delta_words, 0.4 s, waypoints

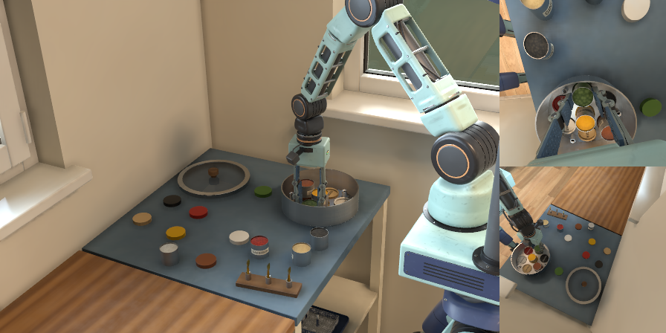R 116 936 1540, 0 100 0, -94 0 34, 44. Base. Camera 990, -2 47 88, 100 5 0

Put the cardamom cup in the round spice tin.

R down 1 open 15 B500500500
